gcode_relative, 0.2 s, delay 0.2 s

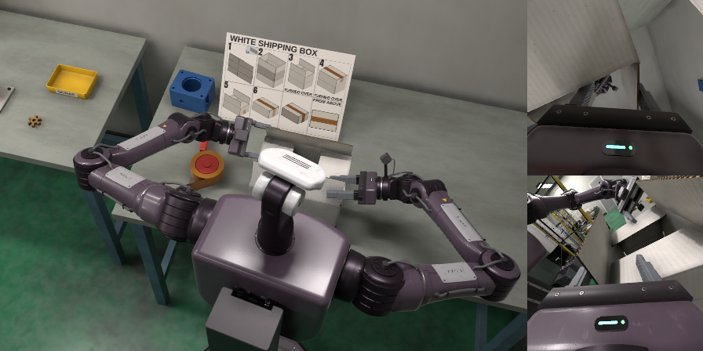R 424 -45 229, -23 95 -19, 87 12 -48, 75. L 495 162 230, 23 -95 -19, 86 11 49, 75. Base. Camera -483 -155 1639, 52 18 -84, 36 -93 3

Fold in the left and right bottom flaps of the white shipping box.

T1 G91 G1 X4.3 Y0.3 Z-2.3 A0.0 B-0.3 C-0.4 S56.9
T2 G91 G1 X-3.9 Y0.0 Z-2.4 A0.1 B0.3 C-0.1 S57.5
